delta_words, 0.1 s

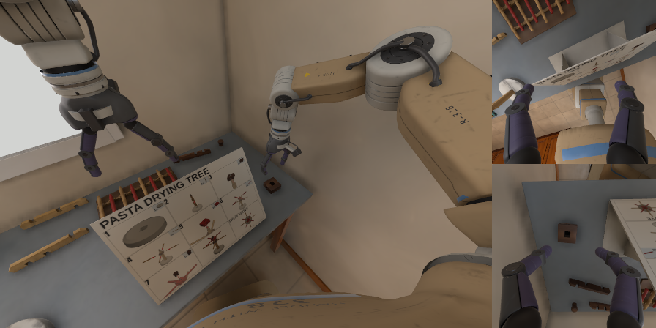R 108 454 428, 1 100 0, -81 1 -58, 70, tips 0 -44 146, 0 43 147. L -227 240 237, 0 100 0, 96 0 29, 126, tips 0 75 146, 0 -74 147. Base. Camera 613, 0 72 70, 100 0 0

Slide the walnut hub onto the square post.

R right 7 down 60 away 7 cw 1 tipleft 1 open 1i500500500 L right 0 tipaway 0 B500500500
